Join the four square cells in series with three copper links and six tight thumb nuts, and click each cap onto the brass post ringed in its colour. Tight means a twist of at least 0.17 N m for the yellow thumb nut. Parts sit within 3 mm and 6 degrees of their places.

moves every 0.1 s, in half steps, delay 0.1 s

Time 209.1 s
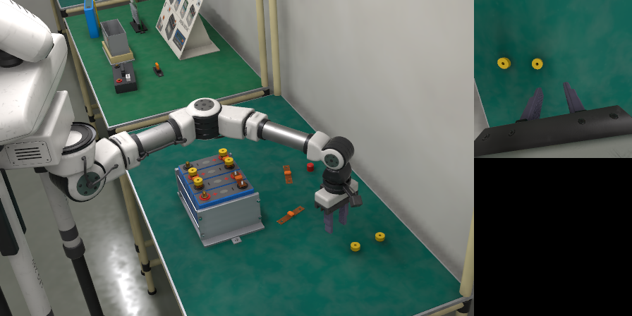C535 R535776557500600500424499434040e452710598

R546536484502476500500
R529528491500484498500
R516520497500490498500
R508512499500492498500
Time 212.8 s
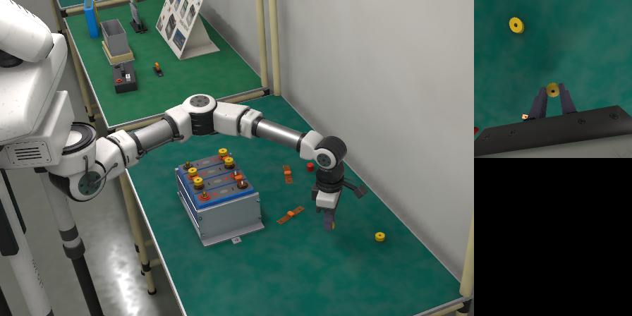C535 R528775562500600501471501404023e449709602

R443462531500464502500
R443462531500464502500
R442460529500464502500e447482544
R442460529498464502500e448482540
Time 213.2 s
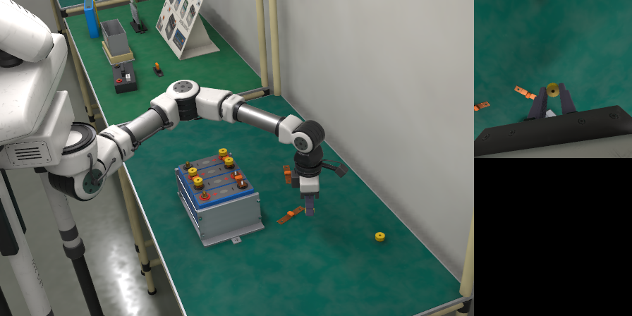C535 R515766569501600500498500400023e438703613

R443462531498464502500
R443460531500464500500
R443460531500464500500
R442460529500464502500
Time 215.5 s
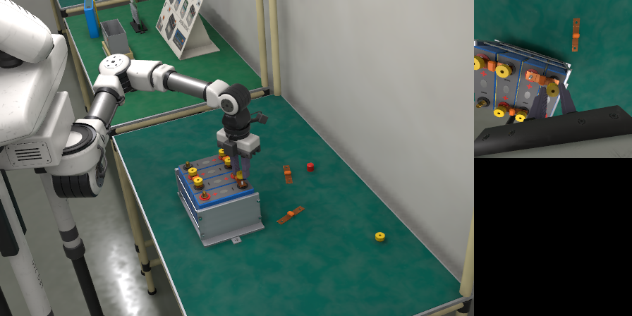C535 R472751591500600500579500438023e393690632

R502512498
R500510500
R498510500
R500512500
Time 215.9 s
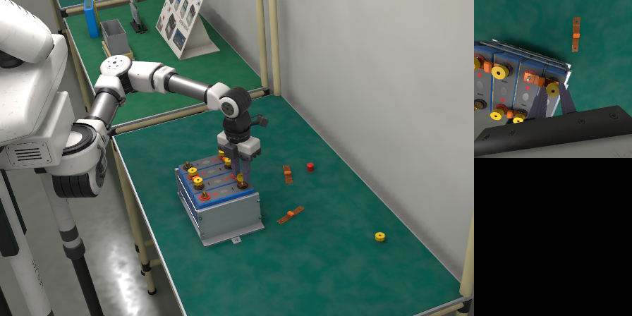C535 R473754590500600500579500438023e393691633

R500512500
R500510500
hold
hold
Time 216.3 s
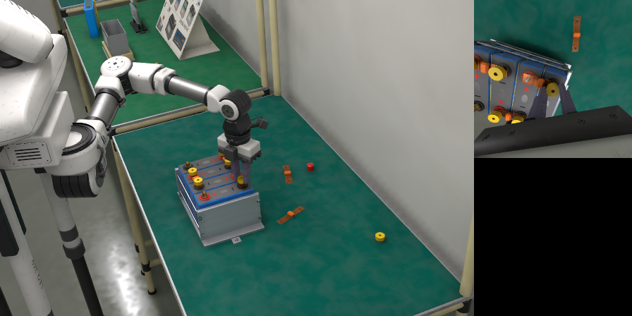C535 R473755590500600500579500438023e393692633

R500508500500544500500
R500506500500588498500
R500506500500606498500
R500506500498608500500
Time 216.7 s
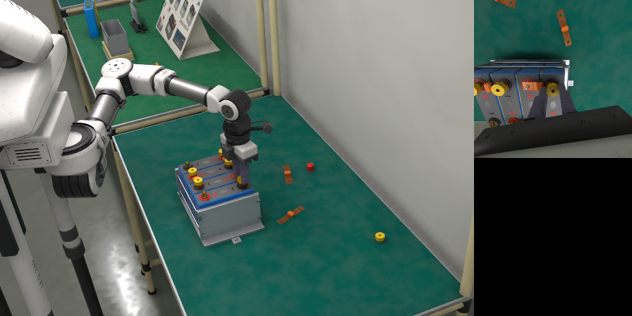C535 R473755590500600500539500408023e393694633

R500506500498608500500
R500506500498606500500
R500506500498606498500
R500506500498608498500
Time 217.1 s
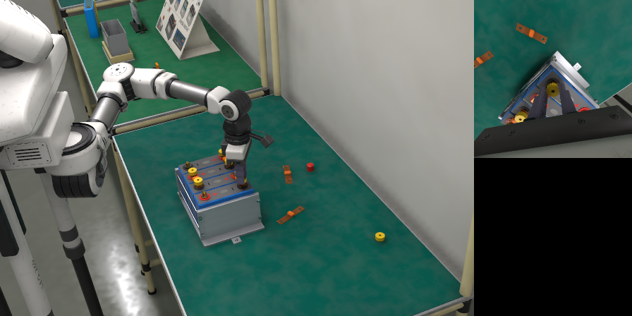C535 R473755590500600500471500404023e394697634

R500506500498608500500e501526504
R500504500500608500500
R500504500500608500500
R500504500498608500500
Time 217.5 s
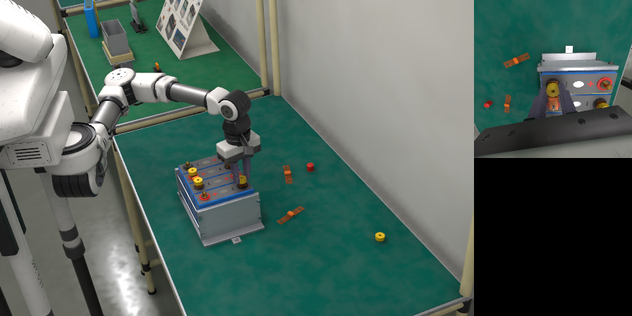C535 R473755590500600500407500463023e394702634

R500504500498608500500
R500504500500608500500
R500504500500606500500
R500504500498606500500e500524502
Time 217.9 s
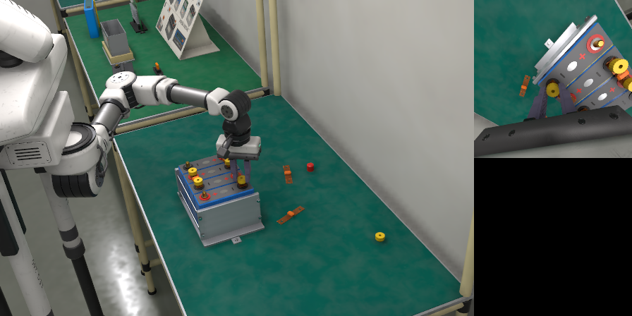C535 R473755590500600500405500531023e394704635

R500502500498608500500
R500502500500608500500
R500502500500608498500
R500502500498608500500
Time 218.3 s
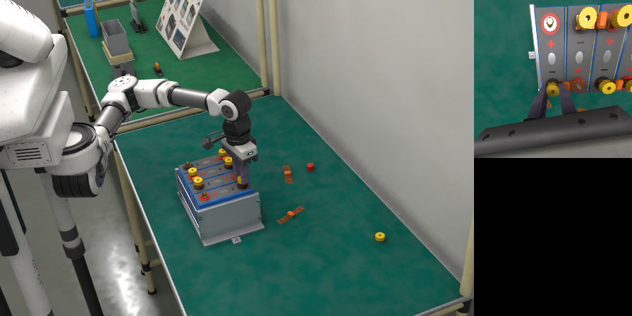C535 R473755590500600500456500590023e395708635

R500502500498606500500
R500502500498600500510
R500502500498564498507
hold
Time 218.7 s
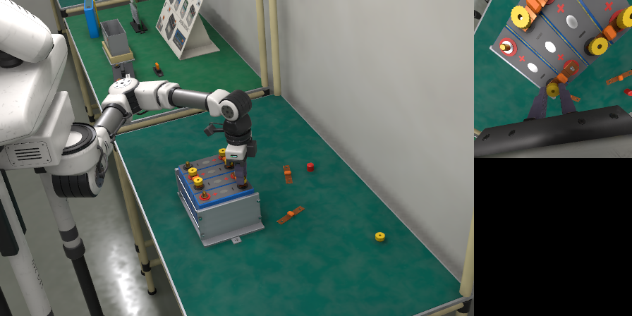C535 R473755590500600500530500595023e395710635

hold
R500502500500500500500
R500500500
R500498498500492500500
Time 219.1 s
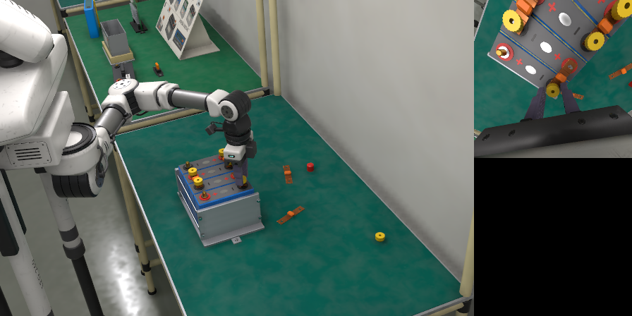C535 R473756590500600500532500595030e395710635

R500500500500454500500
R500500500500414500500
R500500500500394502500
R500500500500390502500e500492500
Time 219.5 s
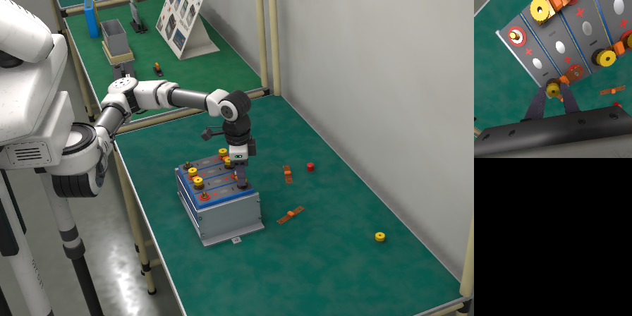C535 R473755590500600500489500599030e395709635

R500500500500390500500
R500500500500390500500
R500500500500390500500
R500500500500390502500
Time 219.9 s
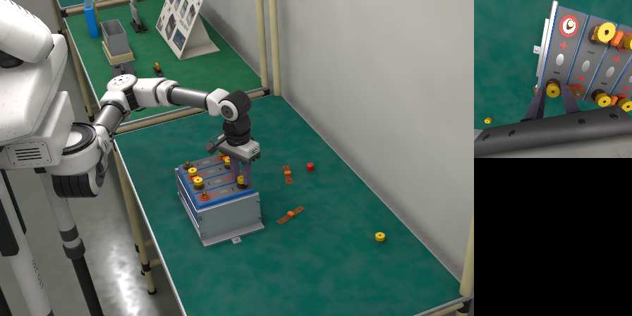C535 R473755590500600500420500559030e394707635

R500500500500390502500e498490500
R500500500502390500500
R500500500502390500500
R500500500500390500500
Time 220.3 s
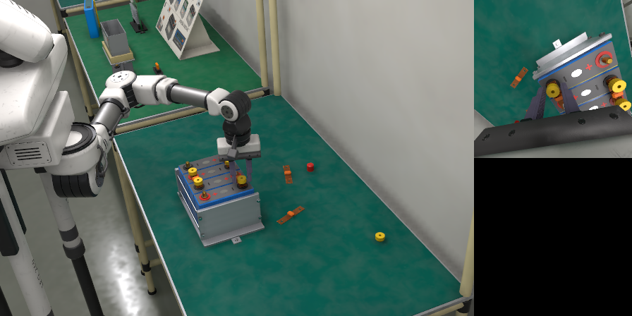C535 R472755590500600500404500471030e394703634

R500500502500390500500
R500500500500390502500
R500500500500390502500e502486498
R500500500500390500500
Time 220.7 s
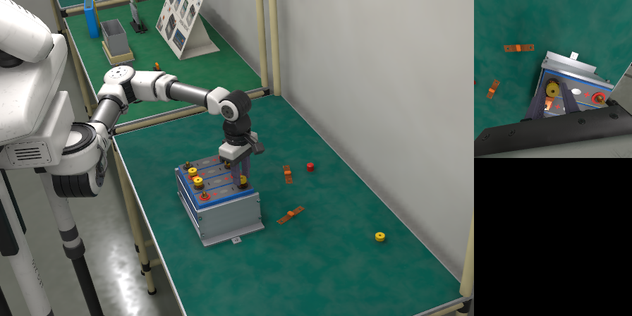C535 R473755590499600500447500415030e394700634

R500500500502390500500
R500498500502392500500
R500500500500392500500
R500500500500390500500
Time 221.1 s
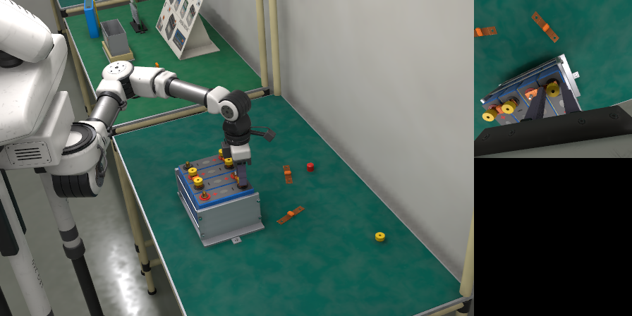C535 R473755590500600500526500403030e393696634

R500500500500390502500e501482496
R500500500500390502500
R500500500500390500500
R500500500502390500500
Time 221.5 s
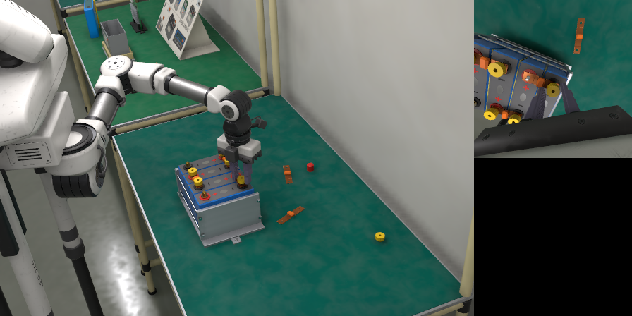C535 R473755590500600500588500453030e393691633

R498500500502390502500e501476494
R500500500500390502500
R500500500500390500500
R500500500500398500500
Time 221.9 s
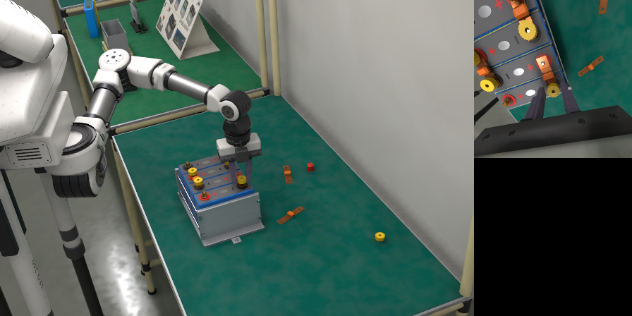C535 R473756590500600500594500533030e393686631

R500498500500436500500
R500500502500476500500
hold
R500500500500500500483
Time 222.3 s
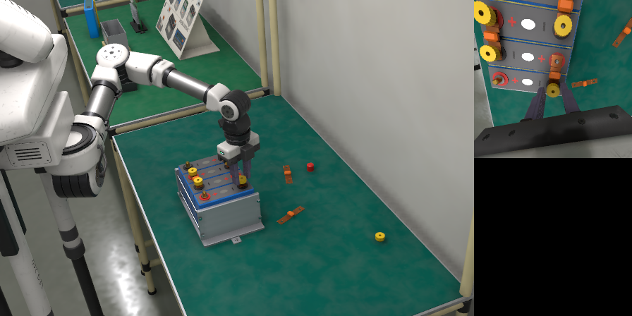C535 R473755590500600500574500567030e393681630

hold
hold
hold
hold
